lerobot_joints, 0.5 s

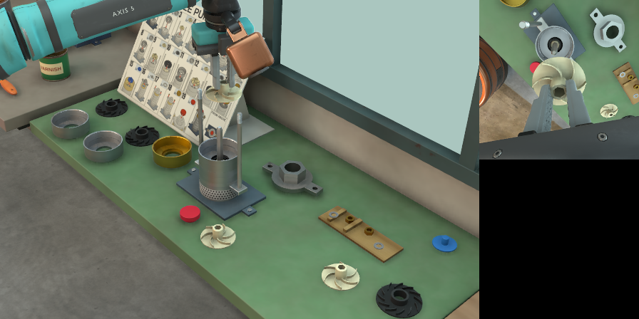R joints 14 21 60 0 99 96, 825 -198 1089, 0 -1 -100, 93 -35 0, 18. Camera 85 -1229 1779, 50 66 -57, 80 -60 0
{"j1.pos": 14.5, "j2.pos": 20.6, "j3.pos": 59.8, "j4.pos": -0.4, "j5.pos": 99.2, "j6.pos": 96.3, "grip.pos": 17}

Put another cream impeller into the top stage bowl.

{"j1.pos": 12.8, "j2.pos": 19.0, "j3.pos": 71.0, "j4.pos": -0.1, "j5.pos": 90.0, "j6.pos": 103.6, "grip.pos": 11}
